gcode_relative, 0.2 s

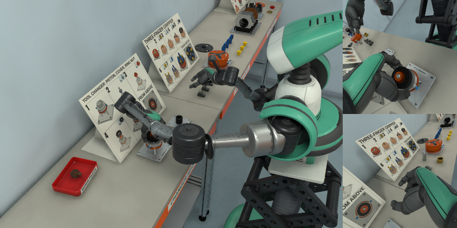R 490 -137 168, 75 22 -62, 28 -96 0, 26, tips 15 18 124, 15 76 125, 6 43 74, -10 40 66, -21 39 60. L 527 178 85, 0 1 -100, 46 89 1, 60, tips 15 -10 125, 23 -85 126, 6 -84 125, -10 -42 56, -22 -41 51. Base. Camera 16 1073 966, 35 -72 -60, -90 -43 0

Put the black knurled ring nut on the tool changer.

T1 G91 G1 X0.0 Y0.0 Z0.0 A0.0 B0.0 C0.0 S25.8
T2 G91 G1 X0.8 Y0.4 Z-0.1 A0.1 B0.1 C24.0 S70.2
T2 M100 (index) 0.3 -1.5 0.1
T2 M100 (middle) 0.0 -2.9 0.1
T2 M100 (ring) 0.0 0.0 2.0
T2 M100 (little) 0.0 0.0 3.0
